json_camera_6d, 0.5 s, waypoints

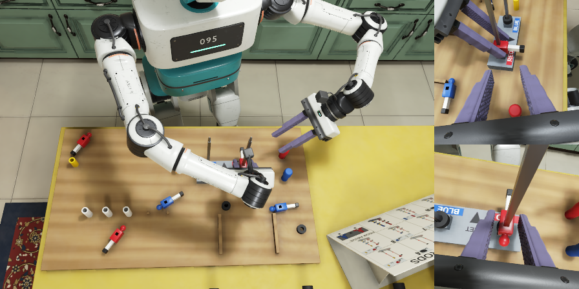R 81 60 1105, -5 -22 97, 100 -1 5, 38. L 190 -8 1062, -70 48 53, -30 -87 39, 44. Base. Camera 1103, 5 -43 -90
{"right": {"position": [0.081, 0.060, 1.105], "rotation": [0.003, -0.975, -0.221, 0.999, -0.008, 0.051], "gripper": 0.038}, "left": {"position": [0.190, -0.008, 1.062], "rotation": [-0.649, -0.115, -0.752, -0.303, -0.868, 0.394], "gripper": 0.044}, "base": [0.000, 0.000, 0.000]}

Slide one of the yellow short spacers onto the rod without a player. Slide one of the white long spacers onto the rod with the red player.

{"right": {"position": [0.067, 0.080, 1.040], "rotation": [0.056, -0.974, -0.221, 0.998, 0.050, 0.030], "gripper": 0.046}, "left": {"position": [0.125, -0.055, 1.016], "rotation": [-0.696, -0.230, -0.680, -0.115, -0.899, 0.422], "gripper": 0.047}, "base": [0.000, 0.000, 0.000]}
